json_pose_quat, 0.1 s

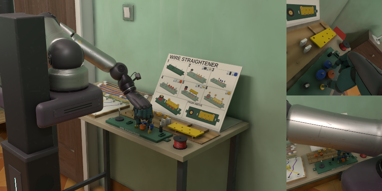R 423 3 44, 0 0 -100, 19 -98 0, 20, tips 15 22 124, 15 72 125, 6 43 73, -10 40 65, -22 40 57. Base. Camera -634 -1068 632, 67 68 -30, 71 -70 0
{"arm": {"position": [0.423, 0.003, 0.044], "rotation": [0.000, 0.996, 0.094, 0.000], "gripper": 0.020, "thumb": [0.015, 0.022, 0.124], "index": [0.015, 0.072, 0.125], "middle": [0.006, 0.043, 0.073], "ring": [-0.010, 0.040, 0.065], "little": [-0.022, 0.040, 0.057]}, "base": [0.000, 0.000, 0.000]}

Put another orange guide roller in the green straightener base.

{"arm": {"position": [0.451, 0.028, 0.069], "rotation": [0.001, 0.983, 0.185, 0.000], "ring": [-0.010, 0.040, 0.066], "little": [-0.022, 0.040, 0.059]}}
